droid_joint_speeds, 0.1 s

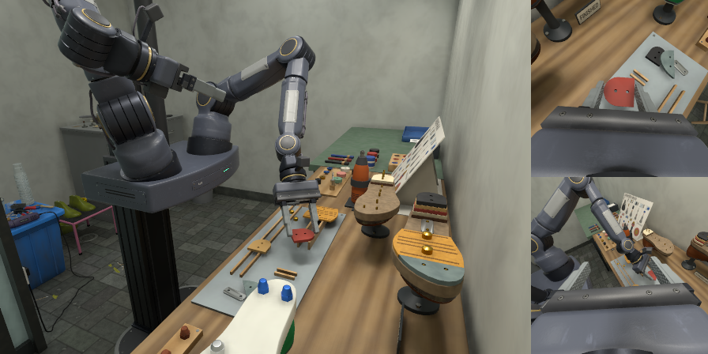R joints 38 -11 0 122 47 84 65, 317 -221 1203, 35 85 -41, 90 -42 -11, 110. L joints -10 68 17 99 29 -14 104, 507 -124 869, 39 -54 -74, -81 -58 1, 55. Torso joints 583. Base. Camera 728 -788 1249, -41 85 -33, 90 43 -2

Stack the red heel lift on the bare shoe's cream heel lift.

[0.00, 0.00, 0.00, 0.00, 0.00, 0.00, 0.00, 0.00, -0.36, -0.52, -0.31, 0.20, 0.73, -0.13, 0.21, 0.59, 0.001, 0.000, 0.000, 0.00]
